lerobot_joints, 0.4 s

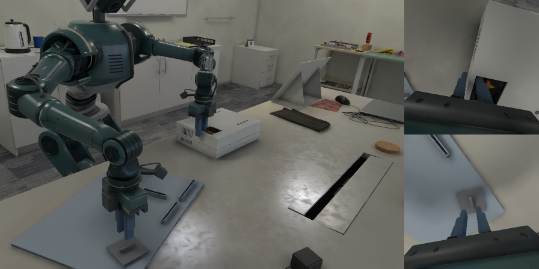R joints 72 71 -78 61 -92 83 -71, 457 -582 72, 0 1 -100, 88 -48 0, 21. L joints 83 17 -93 92 83 -85 -129, 447 15 84, 0 0 -100, 41 91 0, 22. Torso joints 329. Base. Camera 766 -1111 578, -25 88 -40, 95 30 7
{"right_j1.pos": 71.9, "right_j2.pos": 70.6, "right_j3.pos": -78.2, "right_j4.pos": 61.5, "right_j5.pos": -92.3, "right_j6.pos": 82.6, "right_j7.pos": -70.9, "right_grip.pos": 19, "left_j1.pos": 83.3, "left_j2.pos": 16.9, "left_j3.pos": -92.9, "left_j4.pos": 91.6, "left_j5.pos": 83.3, "left_j6.pos": -85.1, "left_j7.pos": -128.9, "left_grip.pos": 20, "t1.pos": 329.3, "forward.pos": 0.0, "left.pos": 0.0, "turn_left.pos": 0.0}

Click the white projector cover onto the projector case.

{"right_j1.pos": 71.9, "right_j2.pos": 70.6, "right_j3.pos": -78.2, "right_j4.pos": 61.5, "right_j5.pos": -92.2, "right_j6.pos": 82.6, "right_j7.pos": -70.9, "right_grip.pos": 19, "left_j1.pos": 86.0, "left_j2.pos": 23.9, "left_j3.pos": -89.9, "left_j4.pos": 94.6, "left_j5.pos": 86.1, "left_j6.pos": -88.5, "left_j7.pos": -133.4, "left_grip.pos": 20, "t1.pos": 329.3, "forward.pos": 0.0, "left.pos": 0.2, "turn_left.pos": 0.0}
